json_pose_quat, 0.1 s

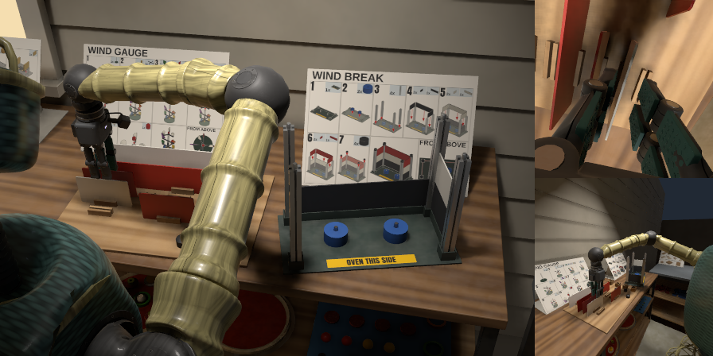R 607 340 127, 0 0 -100, -96 -27 0, 26. Base. Camera -322 -611 1040, 70 38 -61, 45 -89 -3
{"arm": {"position": [0.607, 0.340, 0.127], "rotation": [0.001, 0.798, -0.602, 0.001], "gripper": 0.026}, "base": [0.000, 0.000, 0.000]}

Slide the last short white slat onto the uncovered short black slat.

{"arm": {"position": [0.607, 0.340, 0.121], "rotation": [0.001, 0.798, -0.603, 0.001], "gripper": 0.021}}
